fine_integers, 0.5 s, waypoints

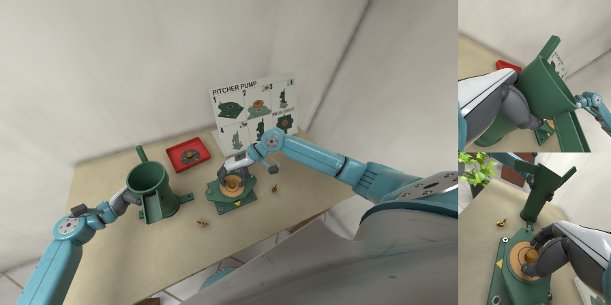R 394 -187 73, -17 19 -97, 55 83 6, 45, tips 15 17 124, 24 77 125, 6 77 125. L 448 37 147, -37 -93 -3, -92 35 17, 58, tips 3 -13 122, 23 -86 124, 7 -86 125. Base. Head -28 50. Camera 133 -35 611, 57 -30 -77, -46 -89 0
39368,-18716,7296,-8244,-27925,-1946,4486,1520,1710,12402,2388,7672,12511,622,7720,12541,44752,3730,14739,10537,-12870,7850,5773,315,-1306,12192,2347,-8585,12413,709,-8573,12544,0,0,0,-4815,8755

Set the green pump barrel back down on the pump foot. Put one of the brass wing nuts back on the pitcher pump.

36796,-21656,11572,-10542,-27796,-2190,3270,1532,2408,12406,2387,7004,12511,620,6984,12543,44478,3709,14631,10594,-13019,7805,4258,1254,-5115,11390,2332,-6468,12302,639,-6483,12044,-8,-1,0,-4809,8756
